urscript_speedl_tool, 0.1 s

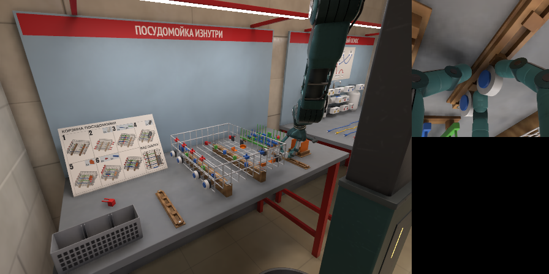R 434 477 1001, -36 93 -7, -79 -34 -52, 32, tips 0 -20 151, 24 14 152, -22 13 152. Base. Camera 505, -1 34 94, 100 4 0

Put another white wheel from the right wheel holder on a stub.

speedl(in_tool([0.000, 0.000, 0.000, 0.00, 0.00, 0.00]), a=5)
rq_move(234)
set_thumb([0.000, 0.005, -0.010])
set_index([0.000, 0.000, 0.000])
set_middle([0.000, 0.000, 0.000])
set_base([0.000, 0.000, 0.00])
